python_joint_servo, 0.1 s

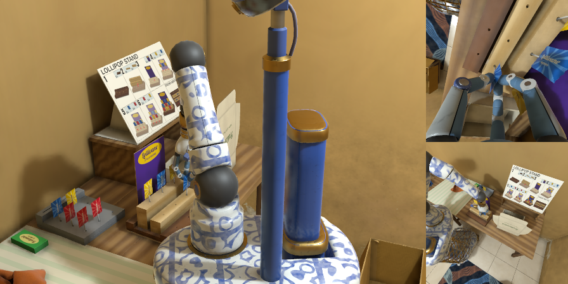R joints 70 29 -16 113 22 41 -66, 154 -418 139, 9 1 -100, 82 -57 7, 6, tips 0 -14 146, 8 6 144, -6 6 145. Torso joints 559. Base. Camera 152 1219 1038, -5 -90 -43, -100 6 0
arm.servo_j([1.217, 0.507, -0.284, 1.969, 0.378, 0.715, -1.151])
arm.gripper.move(0.006)
arm.move_thumb(0.000, -0.014, 0.146)
arm.move_index(0.008, 0.006, 0.144)
arm.move_middle(-0.006, 0.006, 0.145)
torso.move(0.559)
base.move(0.000, 0.000, 0.000)

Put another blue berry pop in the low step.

arm.servo_j([1.240, 0.514, -0.264, 1.972, 0.406, 0.701, -1.181])
arm.gripper.move(0.000)
arm.move_thumb(0.000, -0.005, 0.142)
arm.move_index(0.003, 0.000, 0.140)
arm.move_middle(0.000, 0.000, 0.141)
